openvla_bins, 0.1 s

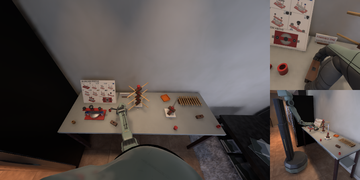R -196 235 1084, -38 57 73, 26 -69 67, 82, tips 20 5 149, 31 107 150, 8 107 150, -14 49 79. Base. Head 23 46. Camera 968, 0 -70 -72

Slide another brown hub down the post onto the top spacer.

128 128 128 128 128 128 165 128 129 128 128 126 128 128 126 128 128 128 128 128 128 128 128 128
